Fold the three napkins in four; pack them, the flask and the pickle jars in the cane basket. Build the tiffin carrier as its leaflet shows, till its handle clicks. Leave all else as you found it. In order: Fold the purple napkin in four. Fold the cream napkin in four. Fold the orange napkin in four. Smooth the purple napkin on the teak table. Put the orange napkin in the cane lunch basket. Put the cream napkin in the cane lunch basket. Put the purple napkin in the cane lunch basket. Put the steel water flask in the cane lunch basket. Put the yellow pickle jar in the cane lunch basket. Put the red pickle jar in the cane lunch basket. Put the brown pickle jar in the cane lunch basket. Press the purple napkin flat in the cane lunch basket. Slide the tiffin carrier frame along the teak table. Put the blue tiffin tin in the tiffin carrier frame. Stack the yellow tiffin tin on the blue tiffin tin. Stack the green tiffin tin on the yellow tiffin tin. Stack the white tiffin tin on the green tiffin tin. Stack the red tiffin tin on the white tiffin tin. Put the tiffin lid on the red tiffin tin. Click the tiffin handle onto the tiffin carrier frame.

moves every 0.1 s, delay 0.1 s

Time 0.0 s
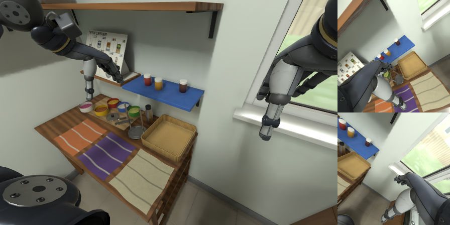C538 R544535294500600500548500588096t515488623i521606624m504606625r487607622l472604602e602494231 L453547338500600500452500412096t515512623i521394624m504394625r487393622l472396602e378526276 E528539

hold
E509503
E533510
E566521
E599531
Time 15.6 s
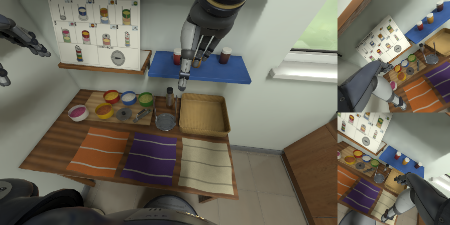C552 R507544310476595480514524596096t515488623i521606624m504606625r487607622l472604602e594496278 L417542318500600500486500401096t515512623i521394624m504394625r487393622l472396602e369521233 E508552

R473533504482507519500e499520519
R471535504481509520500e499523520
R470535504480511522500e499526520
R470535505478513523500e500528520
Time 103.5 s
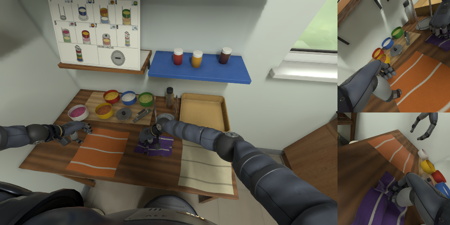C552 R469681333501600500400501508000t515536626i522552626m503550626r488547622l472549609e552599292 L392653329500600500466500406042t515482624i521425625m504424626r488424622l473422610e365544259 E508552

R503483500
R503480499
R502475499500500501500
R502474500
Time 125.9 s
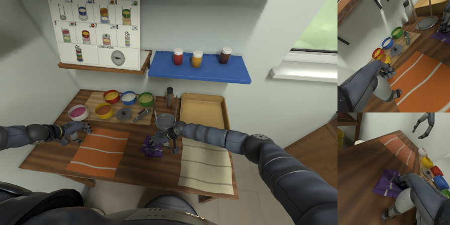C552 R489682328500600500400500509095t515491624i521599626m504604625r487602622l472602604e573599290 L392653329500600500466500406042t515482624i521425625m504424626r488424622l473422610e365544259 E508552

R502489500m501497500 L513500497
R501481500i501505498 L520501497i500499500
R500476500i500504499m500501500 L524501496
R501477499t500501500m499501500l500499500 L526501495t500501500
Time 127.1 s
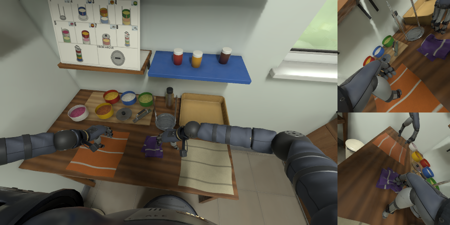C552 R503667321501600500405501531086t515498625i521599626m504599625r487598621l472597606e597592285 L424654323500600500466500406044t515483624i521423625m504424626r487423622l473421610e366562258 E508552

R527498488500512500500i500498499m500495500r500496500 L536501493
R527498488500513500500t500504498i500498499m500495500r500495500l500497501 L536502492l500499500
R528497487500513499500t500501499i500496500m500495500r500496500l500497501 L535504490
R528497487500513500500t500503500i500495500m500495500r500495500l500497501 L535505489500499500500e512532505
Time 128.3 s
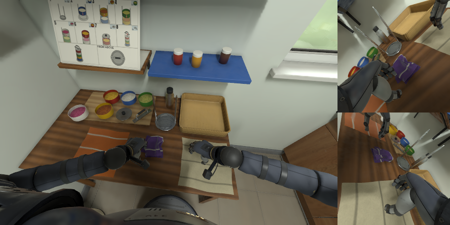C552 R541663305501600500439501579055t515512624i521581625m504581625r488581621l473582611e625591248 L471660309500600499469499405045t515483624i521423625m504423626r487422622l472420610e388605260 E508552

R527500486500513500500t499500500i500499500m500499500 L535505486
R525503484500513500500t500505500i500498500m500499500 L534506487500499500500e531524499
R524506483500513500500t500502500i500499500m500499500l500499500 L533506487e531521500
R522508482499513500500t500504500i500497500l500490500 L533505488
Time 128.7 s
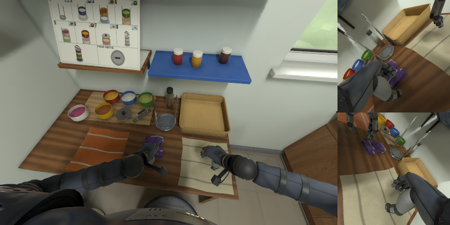C552 R552664298501600500456500590048t515515624i521578625m504579625r488578621l472590609e629588237 L486663303500600499470499405045t515483624i521423625m504423626r487422622l472420610e401617259 E508552

R522508482499512499500t500499500i500499500m500499500l500498500 L533505488500499500500
R521508483500512499500t499500500l500494500 L532505488
R520507483500512500500t500499500i500501500l500497500 L531505488
R520507484500511500500l500497500 L529507488
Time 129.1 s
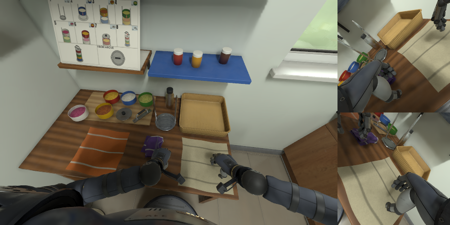C552 R561667291501600499474501596046t515516624i521577625m504577625r488578621l472583610e631585228 L500665298500600499471499404045t515483624i521423625m504423626r487422622l472420610e415624257 E508552

R519507485500511500500l500498500 L527509489500499500500e525510497
R518507485500510500500 L524512490e522508498
R518506485500510499500t500501500 L522514490
R517506486500510499500 L520515490
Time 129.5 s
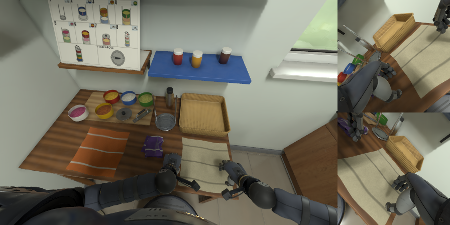C552 R570670284501600499489501599047t515516624i521577625m504577625r488578621l472580610e633582222 L511669293499600499472499404045t515483624i521423625m504423626r487422622l472420610e426628255 E508552

R515506488500509500500 L518514491
R511510491500506500500 L517514491
R505516496 L516513492
R501516499 L512509494
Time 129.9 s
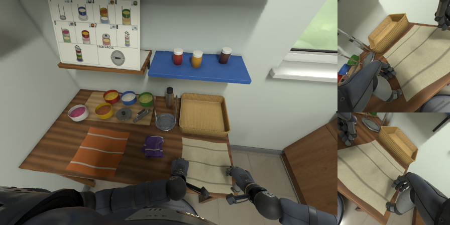C552 R576674279501600499501501600046t515516624i521577625m504577625r488578621l472580610e633582220 L519675289499600499472499404045t515483624i521423625m504423626r487422622l472420610e433630252 E508552

L505504497
L501501499
R499500500
hold
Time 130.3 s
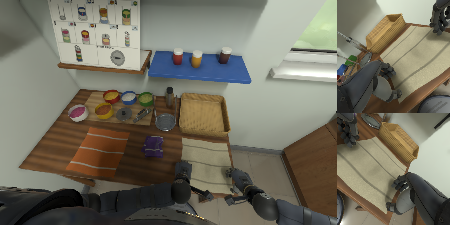C552 R576677279501600499500501600046t515516624i521577625m504577625r488578621l472580610e632583220 L522677288499600499472499404045t515483624i521423625m504423626r487422622l472420610e434630252 E508552

R500502500 L500502501
R500506500 L499506501
R499510500499501501500 L499509501
R498510500e498505504 L499509500499500499500
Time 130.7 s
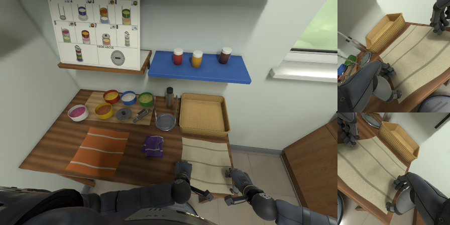C552 R575679279501600499501501600046t515516624i521577625m504577625r488578621l472580610e631585220 L522679288500600499472499404045t515483624i521423625m504423626r487422622l472420610e434630251 E508552

R499507501500500501500 L499507500
R500503501
hold
hold
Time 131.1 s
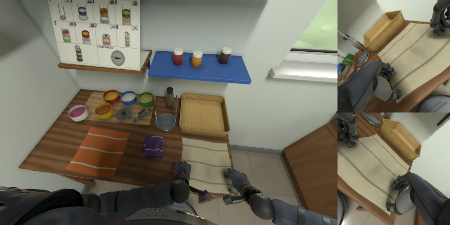C552 R575681279500600499501501600046t515516624i521577625m504577625r488578621l472580610e631586221 L521681288500600498472499404045t515483624i521423625m504423626r487422622l472420610e434630251 E508552

hold
R500501500 L500501500
R500502500 L500502500
R499503500 L500503500
R499503500 L500504500
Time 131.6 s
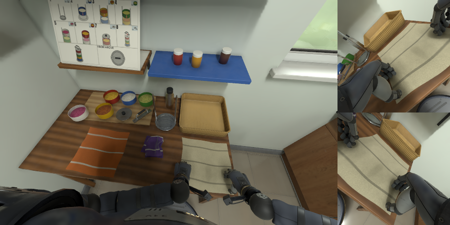C552 R575682279500600499501501600046t515516624i521577625m504577625r488578621l472580610e631586221 L522682288500600499472499404045t515483624i521423625m504423625r487422622l472420610e434630251 E508552

R500504500 L500504499
L500504499i500499500
hold
R500503499
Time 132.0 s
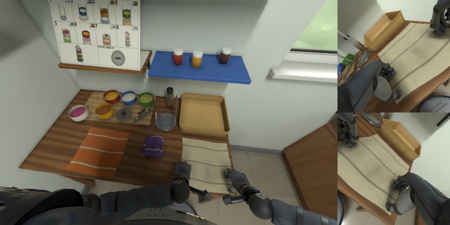C552 R575682280500600499501501600045t515516624i521577625m504577625r488578621l472580610e631587221 L522682288501600499472500404045t515483624i521423625m504423625r487422622l472420610e434630251 E508552

Lm501499501
Rm500502501
Rt500505500i500496500m500496500r500495500l500497500 Lt500495500i500504500m501504500r500505500l500504500
hold
Ri500495500r500495500 Lt500495500i500505500m500504500r500505500
R501504499t500505500i500495500m500496500r500495500l500497500 Lt501495500i500504500m500504500r500505500l500504500
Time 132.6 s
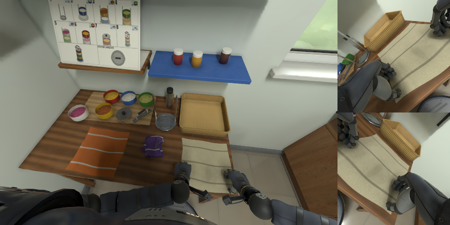C552 R575682280500600499501501600040t515519624i521574625m504573625r488574622l472577610e631587221 L522682288501600499472499404039t514480624i521426625m504427625r487427622l472424609e434630251 E508552

Rm500496500r500495500l500497500 Li500504500m500504501r500505500
Rt501505500i500495500m500496500r500495500l500497500 Lt501495500i500504500m500504501r500505500l500504500
R501503499t501505500i500495500m500496500r500495500l500496500 Lt500495500i500504500m500504500r500505500l500504500
Rt501506500m500496501r500495500l500496500 Lt500495500i500504500m500505500r500505500l500504500
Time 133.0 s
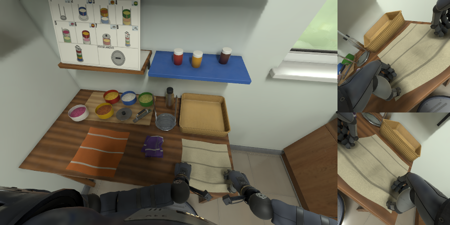C552 R575682280500600499501501600032t515522625i521570625m504569625r488568622l472573610e631586221 L522682288501600499472499404030t515476625i521430625m504431625r488433622l472428610e434630251 E508552

Rt500505500i500495500m500496501r500495500l500496500 Lt500495500i500504500r500505500l500505500
Rt500506500i500495500m500495500r500495500l500495500 Lt500495500i500504500m500504500r500506500l500505500
Rt500506500i500495500m500495500r500495500l500495500 Lt500494499i500504500m500504500r500505500l500506500
R501504500t500506500i500495500m500495500r500495500l500494500 Li500504500m500504500r500506500l500506500
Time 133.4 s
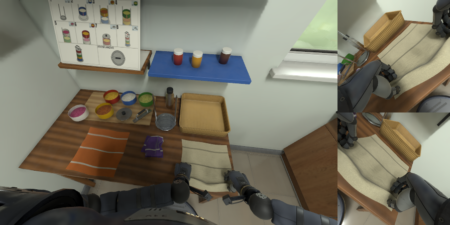C552 R575682280500600499501501600022t515527625i521564625m504563625r488561622l472567610e631586221 L522682288501600499472499404021t515471625i521435625m504436625r487440622l472434610e434630252 E508552

Rt500506499i500495500m500495500r500495500l500494500 Lt500495500i500504500m500504500r500506500l500506500
Rt500507499i500495500m500495500r500495500l500494500 Li500504500m500504500r500506500l500506500
Rt501507500i500495500m500495500r500495500l500494500 Lt500497500i500504500m500504500r500506500l500506500
Ri500495500m500495500r500495500l501493500 Lt500495500i500504500m500504500r500506500l501506500
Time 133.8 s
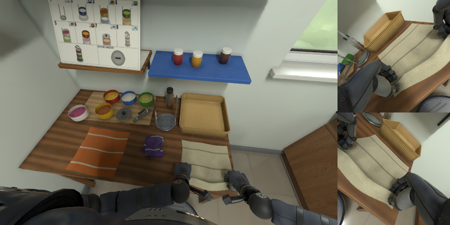C552 R575682280500600499501501600010t515534624i521559626m504557625r488555622l472560610e631587221 L522682288501600499472499404012t515467625i521439625m504441625r487447622l472442610e434630251 E508552

Rt500505500i500494500m500495500r500495500l501493499 L499505500t500495500i500505500m500504500r500506500l501506500
Rt500506500i500494500m500495500r500495500l500493499 Lt500495500m500504500l500506500
Rt500507500i500493500m500495500r500495500l500494500 L498504500500500501500t501494500i500505500m500504500l500506499
Rt500507500i500493499m500495500r500496500l500495500 Li500505500m500505500
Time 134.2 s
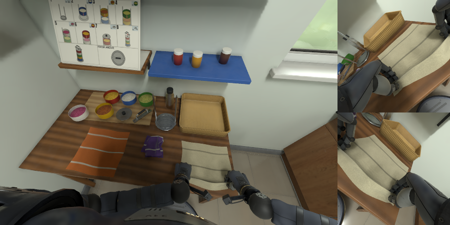C552 R575682280500600499501501600001t515537625i521554627m504552626r487549622l472552609e631587221 L522682288501600499472499404005t515464625i521443626m504444625r487452622l472449610e435630252 E508552

Rt500506498i500496498m500498499 Lt500498499i500506500m500505500
Rt501512496i500494498m500496498 Li500507499m500501499
Rt502518494i499491497m501494497 Li500507498
Rt502520493i499489496 Lt500493498i500503499m500502499
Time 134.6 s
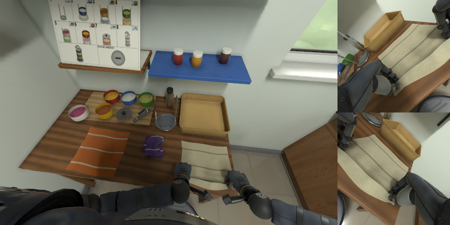C552 R575682280500600499501501600000t515538625i521552626m504551626r487547622l472549609e631587221 L522682288501600499472499404003t515465625i521448626m504445625r487453622l472451609e434630251 E508552

R502504499 Lt501487497i499505498m500504499
L499504500t501482495i499507497m500506498
Lt501482494i499508497
hold
